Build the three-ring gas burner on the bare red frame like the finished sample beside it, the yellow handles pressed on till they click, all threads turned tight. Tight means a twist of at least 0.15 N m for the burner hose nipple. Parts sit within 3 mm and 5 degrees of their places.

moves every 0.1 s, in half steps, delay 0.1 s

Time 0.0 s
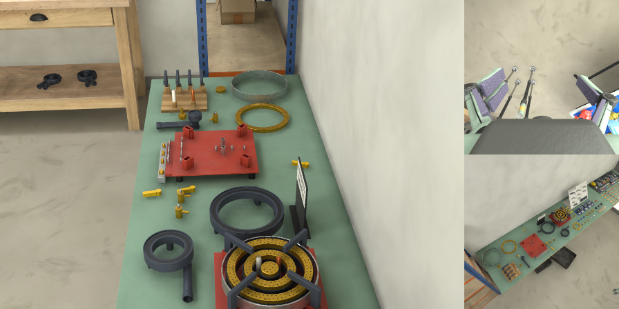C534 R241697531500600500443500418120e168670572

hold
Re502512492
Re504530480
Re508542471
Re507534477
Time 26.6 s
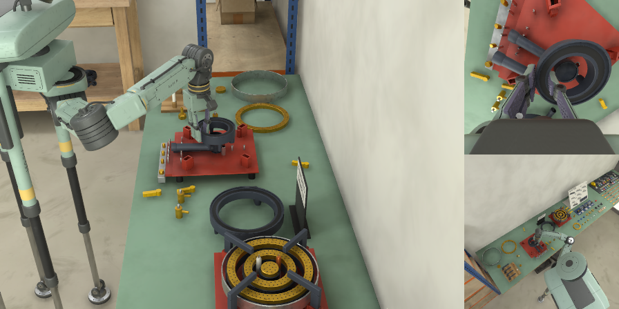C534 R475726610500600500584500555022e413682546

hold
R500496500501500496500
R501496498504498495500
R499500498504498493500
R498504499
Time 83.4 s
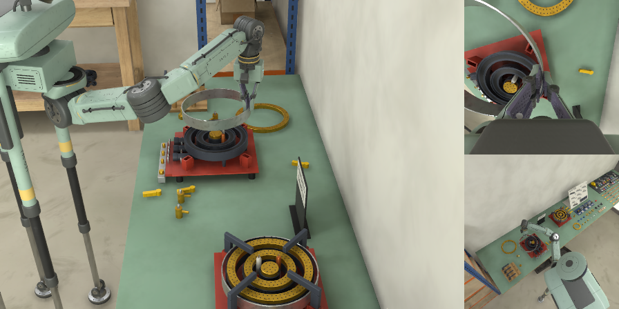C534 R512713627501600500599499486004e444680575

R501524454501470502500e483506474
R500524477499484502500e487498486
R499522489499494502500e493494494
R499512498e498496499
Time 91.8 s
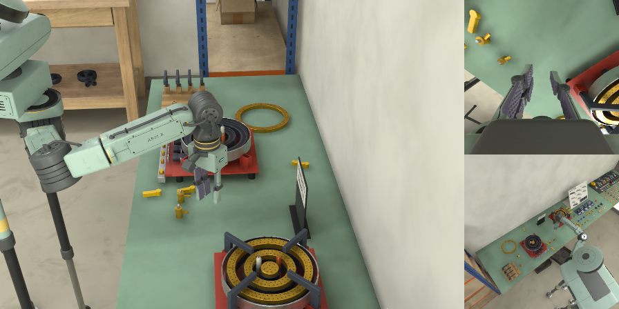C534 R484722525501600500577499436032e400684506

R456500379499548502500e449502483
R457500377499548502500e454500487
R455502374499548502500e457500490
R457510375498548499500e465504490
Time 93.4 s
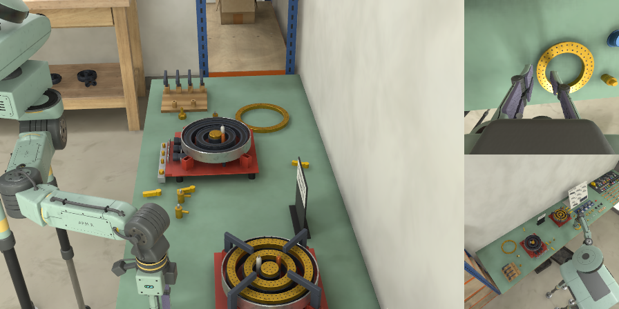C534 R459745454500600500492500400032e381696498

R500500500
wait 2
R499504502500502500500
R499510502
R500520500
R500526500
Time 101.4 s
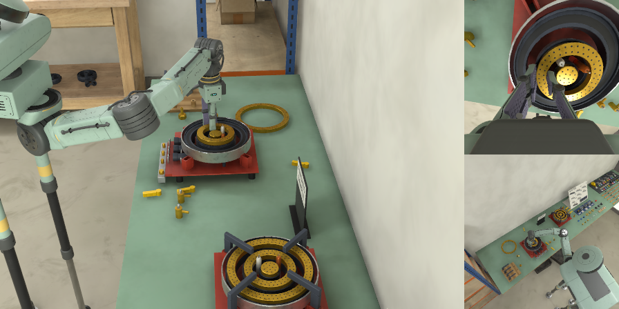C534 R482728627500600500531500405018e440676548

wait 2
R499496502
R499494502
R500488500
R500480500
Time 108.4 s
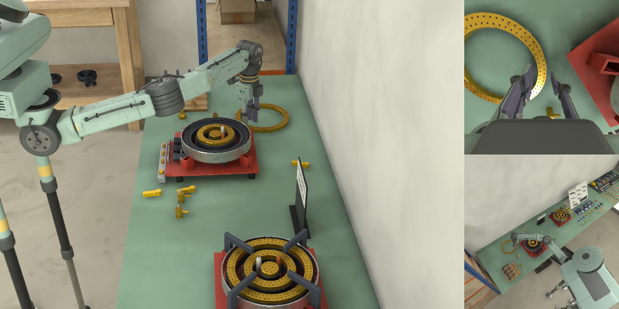C534 R512745663500600500443500418034e452688596

R500504500
R500508500502500499500
R500518500
R500526500
R500524500
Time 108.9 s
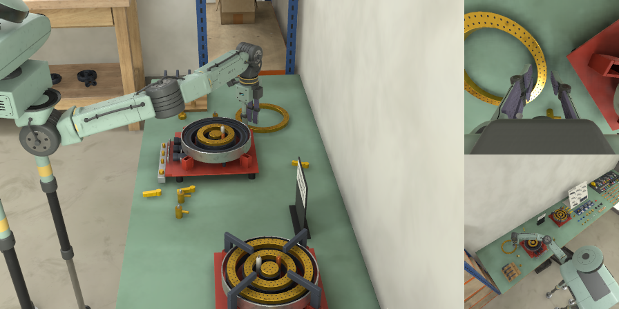C534 R512747663500600501443501418034e452688594

R500514500
hold
hold
R500500500500500500466
hold
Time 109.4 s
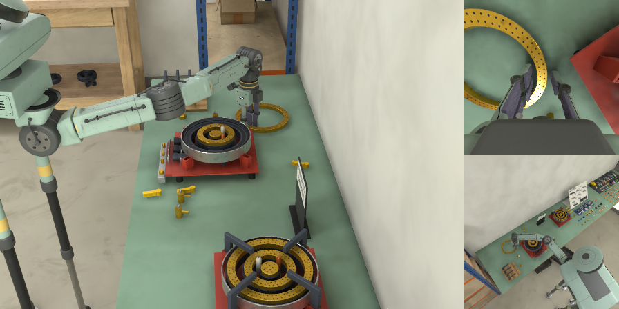C534 R512750663500600501443501418034e453690594

R500500500
hold
hold
hold
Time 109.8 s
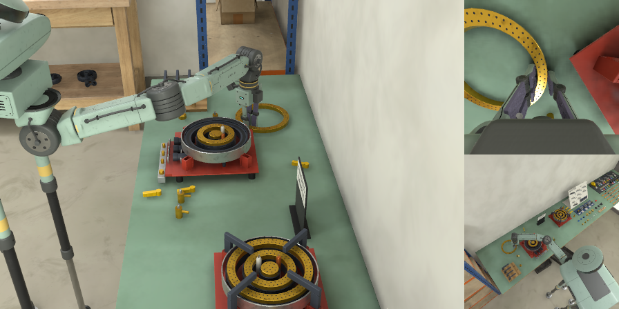C534 R512750663500600501443501418021e453690594

hold
hold
hold
hold
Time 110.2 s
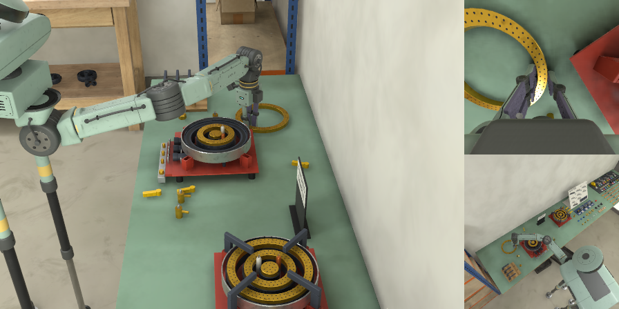C534 R512750663500600501443501418020e453690594

R500498500
R500492500
R500480500
R500462500
R499444496501496498500
R498432485502490499500e493462490
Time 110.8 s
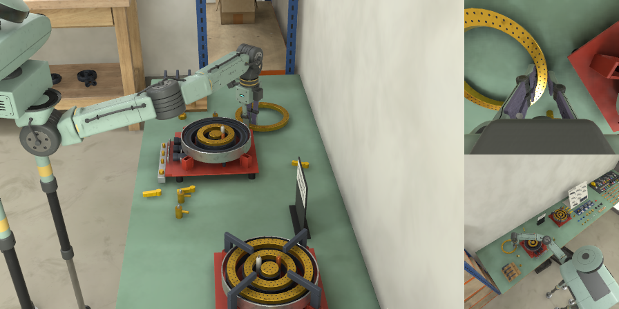C534 R512747663499600500443499418020e453689595

R495426467502478499500
R490426447502466499500
R485426429502452499500
R484428412501442498500
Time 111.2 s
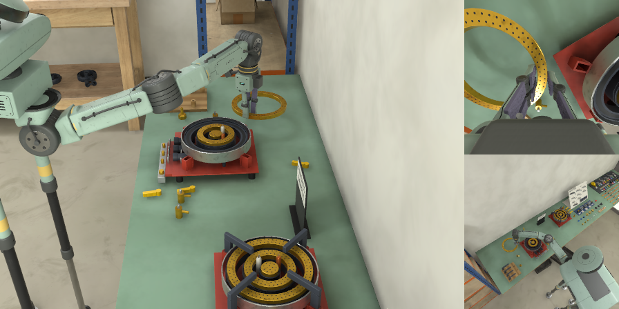C534 R511733656500600500456500410020e451681590

R484434406501436498500e482466413
R484444406500436500500e478470419
R482458405502434501500e477480416
R483474403502434501500e477492414
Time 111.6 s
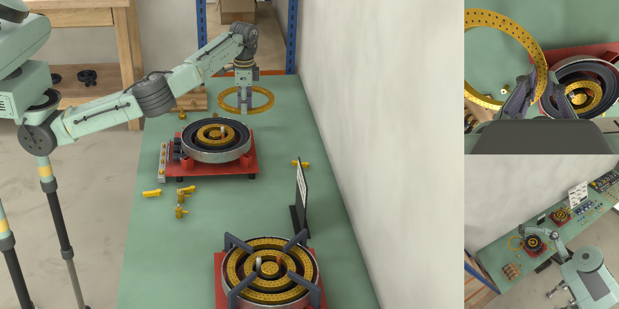C534 R508719638501600500499500400020e447675573

R483488401502434501500e477502414
R484496406502436501500e474506417
R483504408500438500500e473512421
R483508416500444500500e475516430
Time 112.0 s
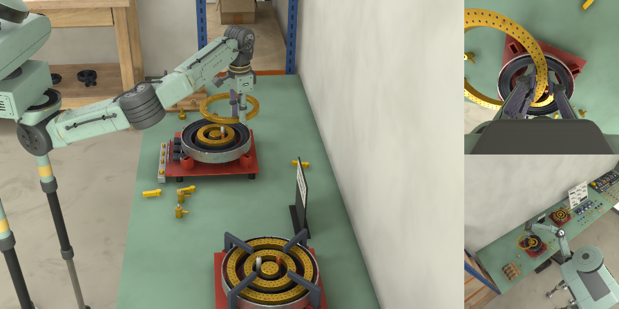C534 R505716618501600500546500411020e442674555

R486512435501456502500e480518446
R491516454501470502500e486516463
R495516476501484502500e494512479
R498514491501494502500e498510491
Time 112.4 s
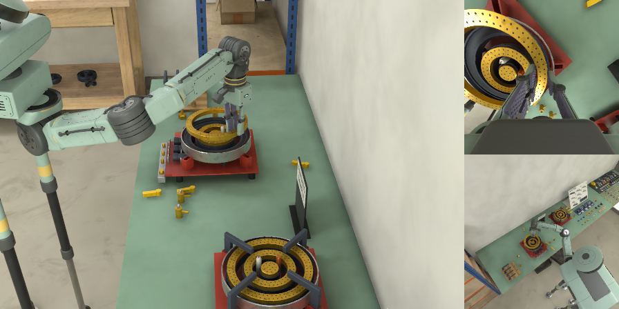C534 R502719604501600499573499431020e438677543

R499508498e501506496
Re501504498
R500498500503500503500
hold
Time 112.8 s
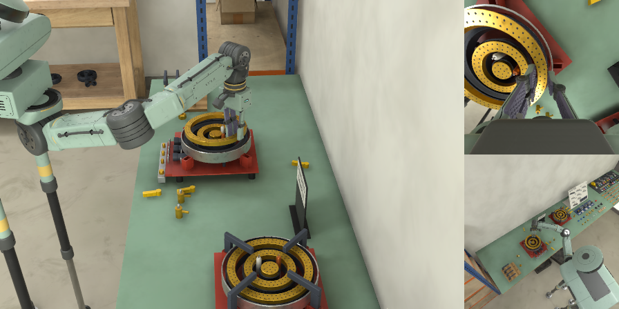C534 R502721602501600499575499433020e437678541

hold
hold
R498498499
hold
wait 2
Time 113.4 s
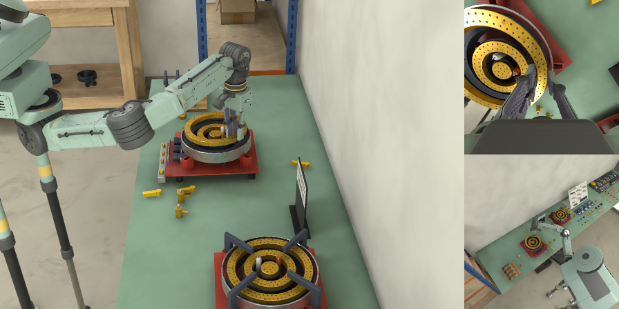C534 R502721602500600500575500433020e437679541

hold
R498500499
R498504499
R498506499
R500508500
R500510500
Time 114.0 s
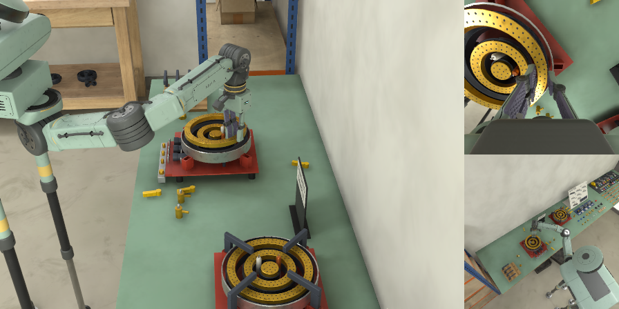C534 R501723602500600500575500433020e437679541

R499510502
R498508501
R498508499
R500510500
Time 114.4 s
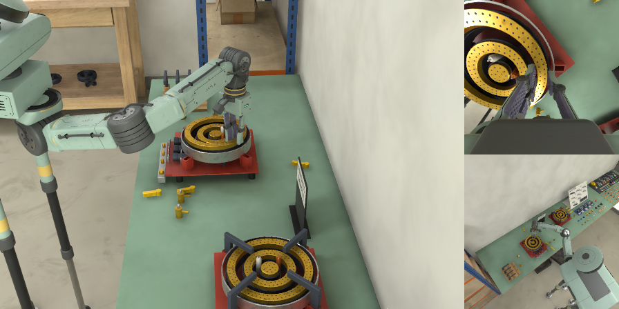C534 R501725602500600500575500433020e438681540

R500508500
hold
hold
hold
R500502500499500498510
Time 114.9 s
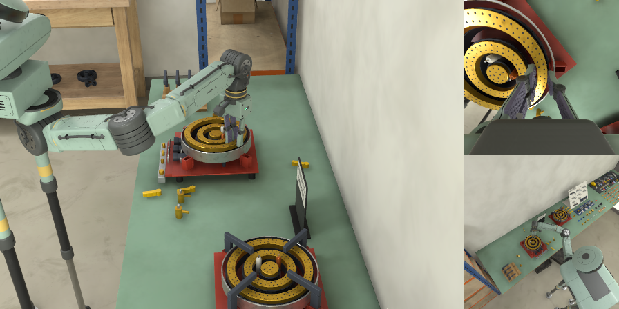C534 R501727602499600501574501433020e438682540

R500502500499500498505
hold
hold
hold
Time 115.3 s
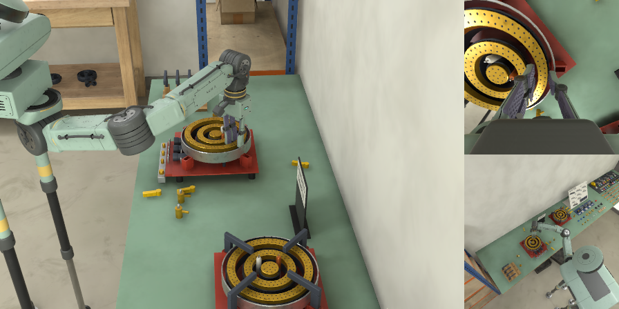C534 R501727602500600500575500433025e438682540

hold
hold
hold
R500500500500500500475
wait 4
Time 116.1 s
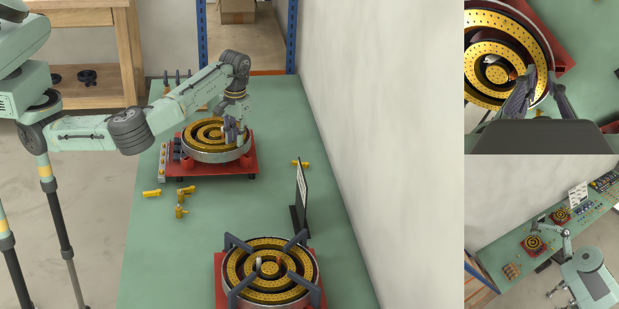C534 R501727602500600500574500433021e438682540

hold
R502500501
R504500501
R504500501500500500510
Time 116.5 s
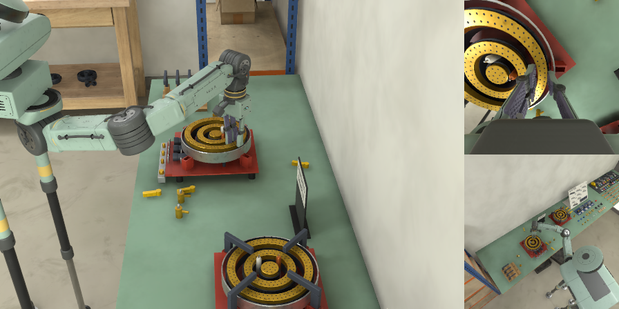C534 R501727602500600500575500433020e438682540

R502500501500500500505
hold
hold
hold
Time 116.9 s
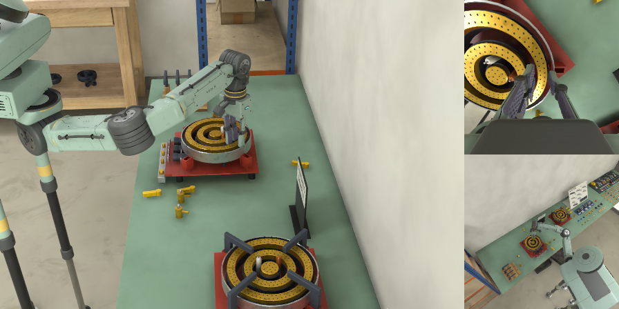C534 R502727603501600500575500434026e438682540

hold
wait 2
R500490500
R499476502500500500515e498482508
R495462509500496500500
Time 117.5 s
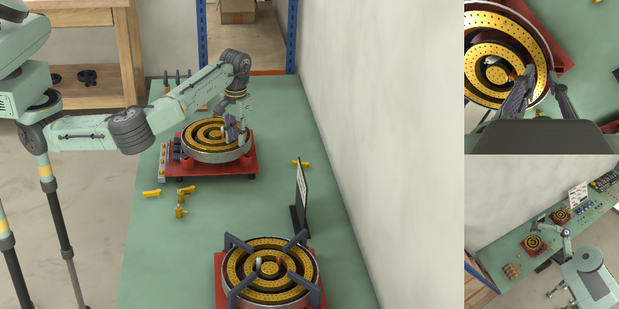C534 R502726602501600500575500433026e438682540

R488460519500490500500
R474472545500478500500
R458490571499464502500
R443500596499452502500e517496534
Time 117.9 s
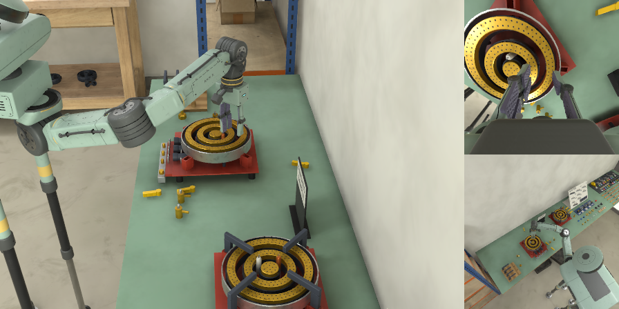C534 R498719609501600500581500442040e438678543

R437502607500448500500e519494541
R434500612500446500500e523496550
R431500615500442500500e528502560
R433500614500444500500e526502566
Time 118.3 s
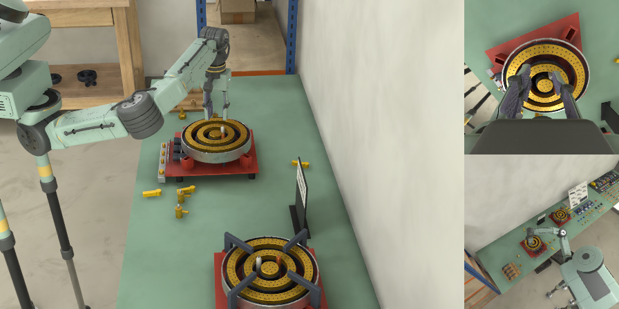C534 R485719631500600500597500476040e442677552

R434500612500444500500e525502572
R431502613501444502500e524504580
R434506610501444502500e521506583
R434522612502444501500e520512589
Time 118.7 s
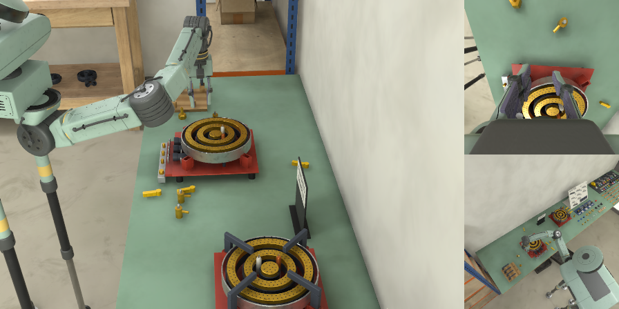C534 R471719654500600500599500517040e447678567

R436538611500446500500e517522590
R437556607500448500500e515530590
R446564592502454501500e512534581
R460564565502468501500
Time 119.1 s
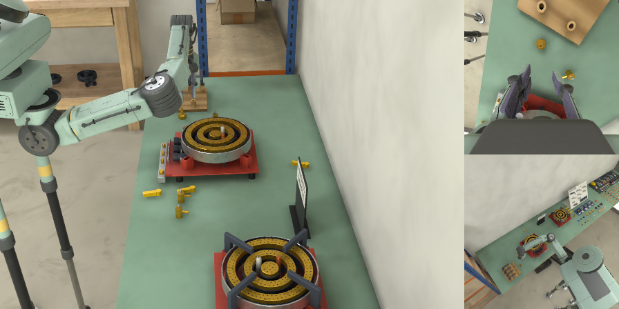C534 R458728676500600499585501553040e451681586

R476556539502480501500
R491538516
R499520504
R500508500
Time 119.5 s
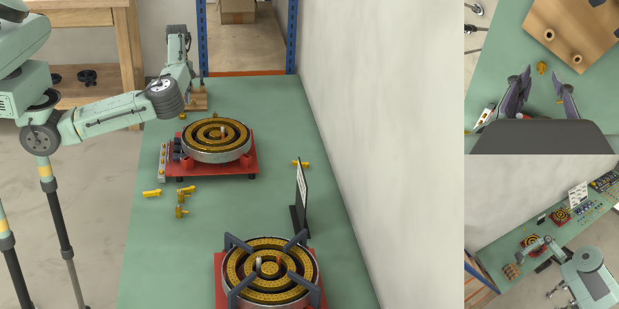C534 R453738684500600500577500563041e452688594

hold
hold
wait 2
R500504500
R500512500
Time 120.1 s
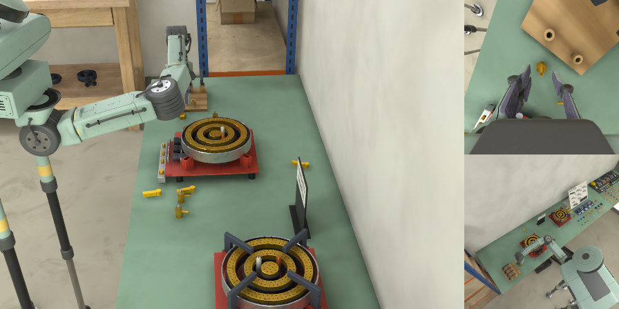C534 R453739684500600500578500563041e453688594

R501524498
R501534498
R500540500e502512499
R500540500501502498500
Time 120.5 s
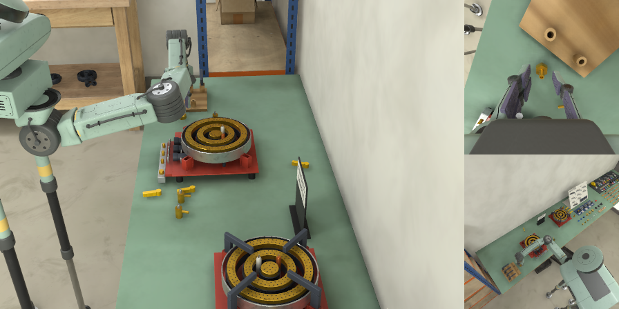C534 R453743684500600500578500563040e453691594

R500530500
R500518500500500500500
hold
hold
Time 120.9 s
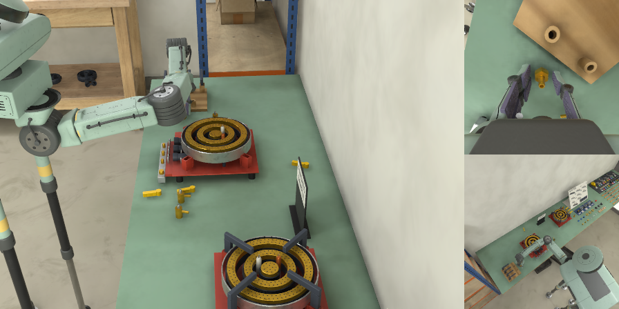C534 R453750684500600500578500563040e454693593

hold
R500500500500500500460
hold
hold
hold
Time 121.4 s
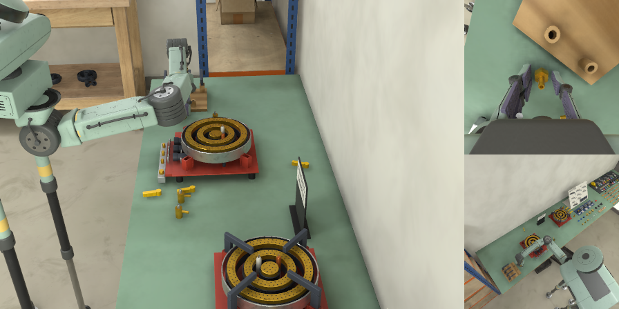C534 R453750684500600500578500563035e454693593

hold
hold
hold
hold
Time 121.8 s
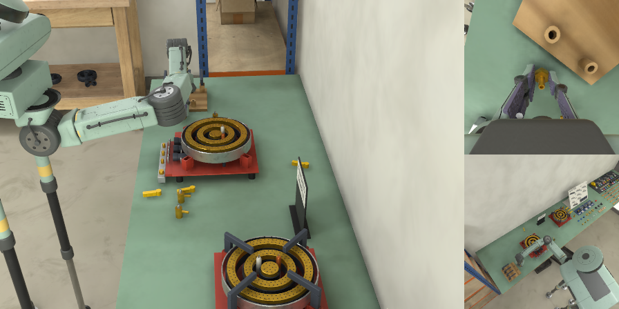C534 R453750684500600500578500563025e454693594

hold
hold
R501492498
R499480496
R499454481500492500500
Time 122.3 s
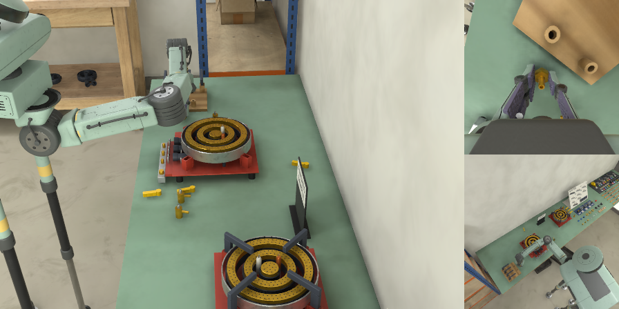C534 R453749684500600500578500563025e454693593

R497432460500484500500
R494424427500472500500e494466436
R491434402498462499500e491472410
R491456383498454501500e488490390
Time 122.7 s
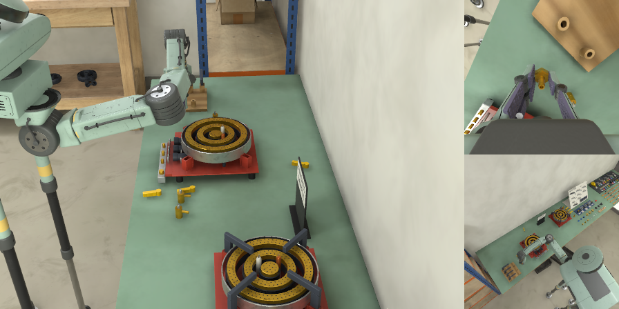C534 R452738676501600500571499571024e453688586

R488480376498450501500e484510383
R490494372499450502500e470496375
R488500371499450502500e458492373
R488500369498448501500e452506378
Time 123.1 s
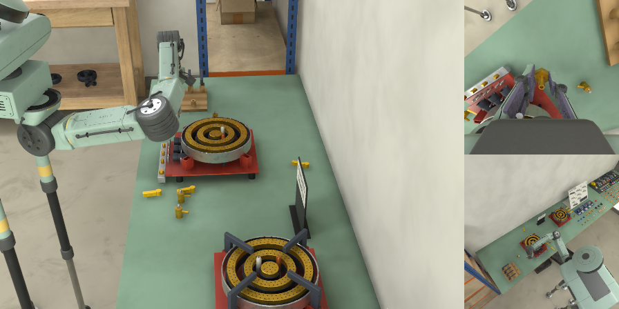C534 R450731651501600501543499590025e449687562

R487502373498450501500e441502383
R490502372498450501500e430504382
R489500374498450501500e415492384
R489500374498450501500e406494393
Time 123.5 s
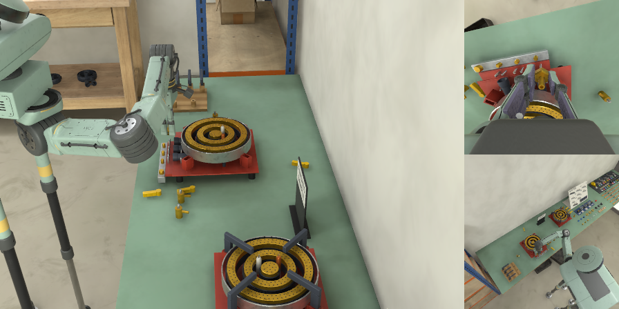C534 R448731625501600500509499600024e437687536

R489500374498450501500e398496401
R490502385499454502500e398500416
R490506399499460502500e405500433
R494520429498472499500e436512456
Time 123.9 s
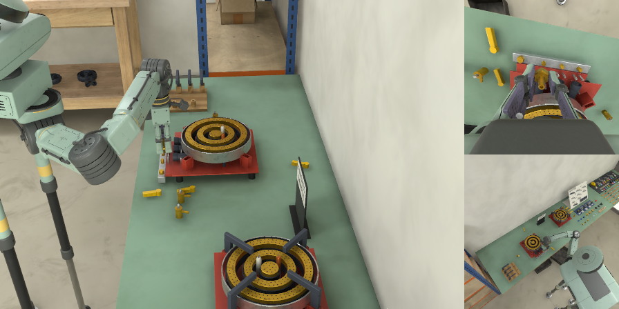C534 R446732599500600500474500597024e417687515

R497534460498482499500e468526474
R499534483e489522488
R500524494
R500510500500500500500
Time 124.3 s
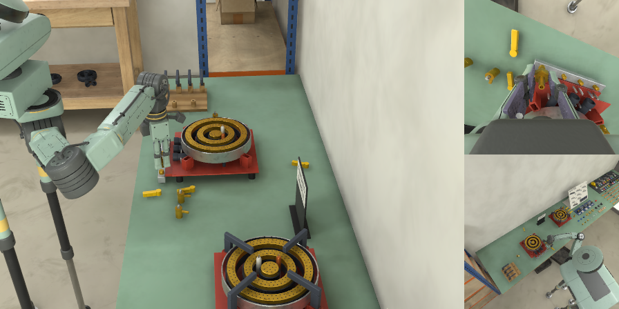C534 R445737589500600500460500592025e407691508

R502504501
hold
hold
hold
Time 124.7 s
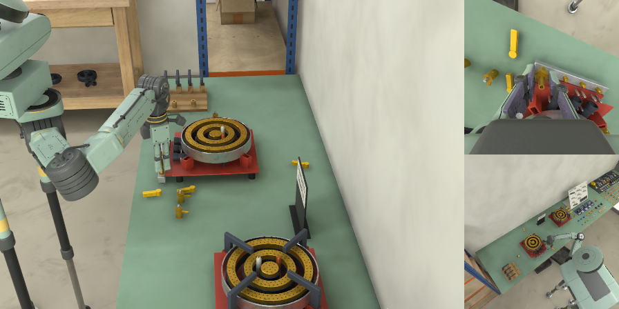C534 R445739589500600500460500592024e407692508

R499500502
R499502504
R499506504
R499510502
R500512500
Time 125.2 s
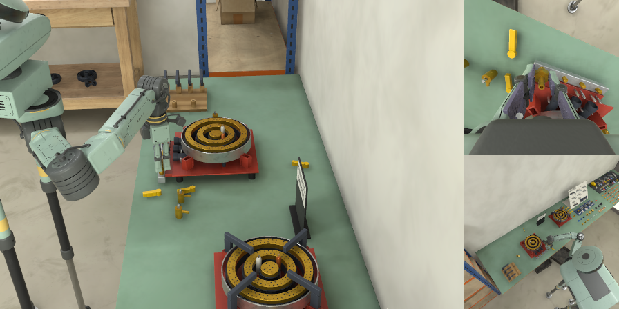C534 R445739589500600500460500592024e408692508

R500510500
R500510500
R500512500
R500498500
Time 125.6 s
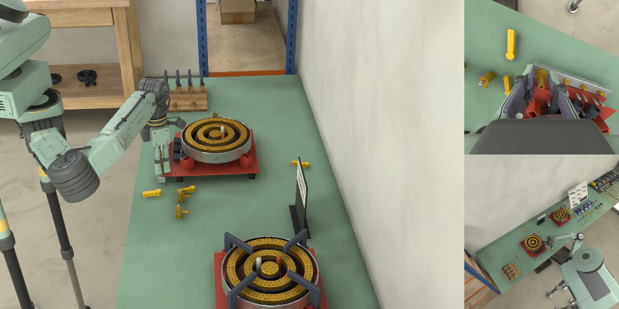C534 R445742589500600500460500592025e408693508

hold
hold
hold
hold
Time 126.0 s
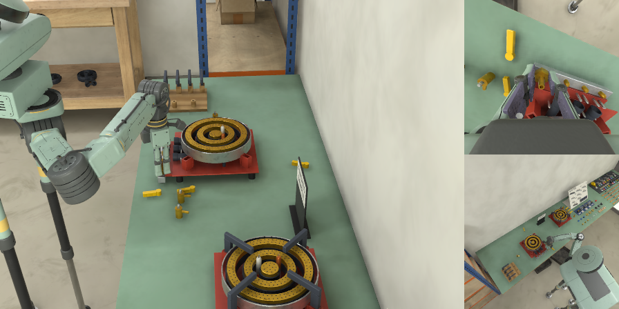C534 R445742589500600500460500592025e408694508

hold
R500498500
R500496500
R500496500
